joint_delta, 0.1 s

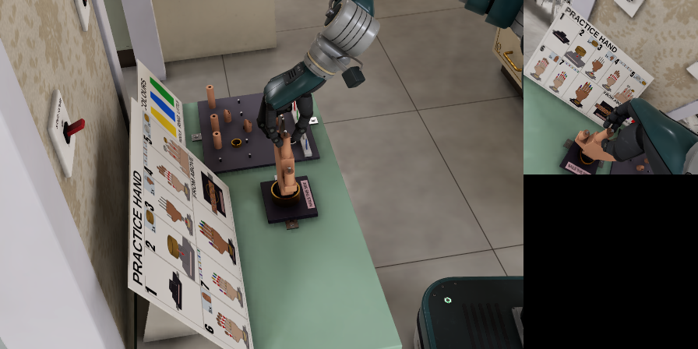R joints 104 25 -90 105 67 -78 74, 550 61 194, 4 3 -100, 98 18 4, 17, tips 14 31 125, 24 62 126, 5 63 125, -10 43 57, -22 41 51. Torso joints 598. Base. Camera 527 902 905, 6 -72 -69, -100 -3 -6

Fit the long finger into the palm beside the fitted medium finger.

R500500500500500500500507t501497500i499504500m501503500r500498507l501498506 B500500500
